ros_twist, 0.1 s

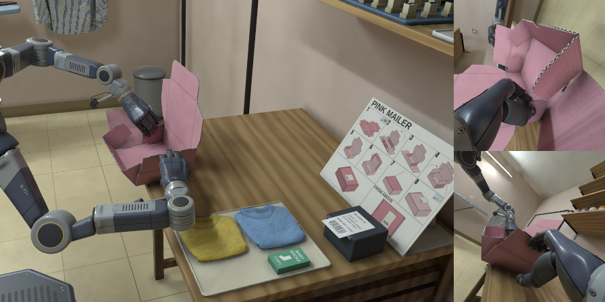R 535 -203 869, 14 79 -59, 10 58 81, 67, tips 15 6 125, 21 88 126, 4 88 125, -12 88 122, -27 90 109. L 568 133 835, 55 4 -84, -4 100 2, 0, tips 16 -40 123, 21 -52 126, 4 -51 124, -12 -49 121, -28 -49 110. Base. Camera 222 -1327 1596, 36 80 -49, 92 -38 5

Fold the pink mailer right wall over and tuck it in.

right_twist: {linear: {x: 0.067, y: 0.117, z: 0.035}, angular: {x: 0.12, y: -0.04, z: 0.09}}
right_gripper: {position: 0.067}
right_thumb: {thumb_x: 0.000, thumb_y: 0.000, thumb_z: 0.000}
right_index: {index_x: 0.000, index_y: 0.000, index_z: 0.000}
right_middle: {middle_x: 0.000, middle_y: 0.000, middle_z: 0.000}
right_ring: {ring_x: 0.000, ring_y: 0.000, ring_z: 0.000}
right_little: {little_x: 0.000, little_y: 0.000, little_z: 0.000}
left_twist: {linear: {x: 0.000, y: 0.000, z: 0.000}, angular: {x: 0.00, y: 0.00, z: 0.00}}
left_gripper: {position: 0.000}
left_thumb: {thumb_x: 0.000, thumb_y: 0.000, thumb_z: 0.000}
left_index: {index_x: 0.000, index_y: 0.000, index_z: 0.000}
left_middle: {middle_x: 0.000, middle_y: 0.000, middle_z: 0.000}
left_ring: {ring_x: 0.000, ring_y: 0.000, ring_z: 0.000}
left_little: {little_x: 0.000, little_y: 0.000, little_z: 0.000}
cmd_vel: {linear: {x: 0.000, y: 0.000}, angular: {z: 0.00}}
